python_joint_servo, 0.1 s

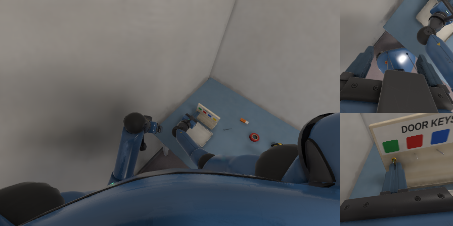R joints -20 7 52 -89 -67 -62, 536 -271 94, 62 -76 -21, -78 -63 0, 1. L joints -30 -5 137 0 -112 10, 378 45 300, 30 -17 -94, -35 -94 6, 94. Torso joints 845. Base. Camera 96 -9 934, 49 -7 -87, -14 -99 0
right.servo_j([-0.344, 0.128, 0.913, -1.552, -1.174, -1.076])
right.gripper.move(0.001)
left.servo_j([-0.522, -0.084, 2.390, -0.003, -1.959, 0.173])
left.gripper.move(0.094)
torso.move(0.845)
base.move(0.000, 0.000, 0.000)

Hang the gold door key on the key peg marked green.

right.servo_j([-0.347, 0.130, 0.909, -1.551, -1.176, -1.075])
right.gripper.move(0.015)
